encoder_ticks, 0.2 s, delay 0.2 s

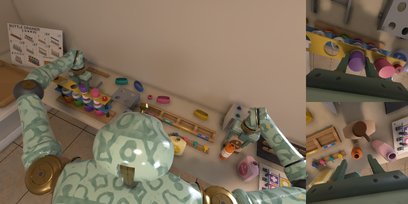R joints 90 77 -80 104 -128 115 12, 431 -431 168, 0 1 -100, -38 -92 -1, 62. L joints 116 45 -122 60 -99 99 -31, 579 422 190, -1 0 -100, -19 -98 0, 43. Torso joints 342. Base. Camera -70 -45 902, 67 6 -74, 18 -98 8
3076,2920,1139,3232,589,3357,2179,62,3372,2556,660,2729,916,3176,1692,43,342,0,0,2048

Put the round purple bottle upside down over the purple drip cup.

3077,2920,1139,3231,589,3358,2179,62,3369,2556,661,2728,917,3173,1693,58,342,0,0,2048
